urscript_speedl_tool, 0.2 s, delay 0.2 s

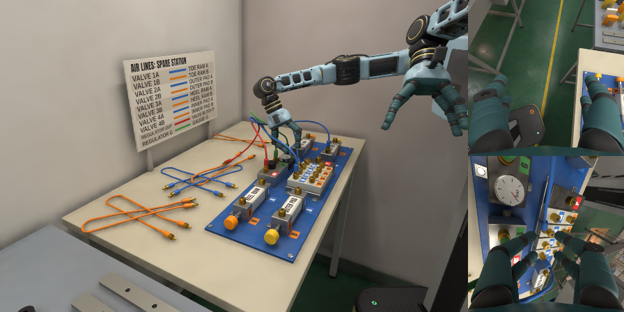R 194 373 928, 42 86 -30, 86 -48 -19, 26, tips 19 -22 131, 19 21 131, -19 21 131, -19 -22 132. L 389 184 571, -23 77 -60, -94 0 35, 112, tips 19 66 131, 19 -66 131, -19 -66 131, -19 66 131. Base. Camera 495, -1 40 92, 100 2 0

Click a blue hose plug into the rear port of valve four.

speedl(in_tool([-0.001, 0.001, 0.020, 0.00, 0.00, 0.00]), a=5) # right
rq_move(196) # right
set_thumb([0.000, 0.000, 0.000]) # right
set_index([0.000, 0.000, 0.000]) # right
set_middle([0.000, 0.000, 0.000]) # right
set_ring([0.000, 0.000, 0.000]) # right
speedl(in_tool([0.000, 0.000, 0.000, 0.00, 0.00, 0.00]), a=5) # left
rq_move(0) # left
set_thumb([0.000, 0.000, 0.000]) # left
set_index([0.000, 0.000, 0.000]) # left
set_middle([0.000, 0.000, 0.000]) # left
set_ring([0.000, 0.000, 0.000]) # left
set_base([0.000, 0.000, 0.00])
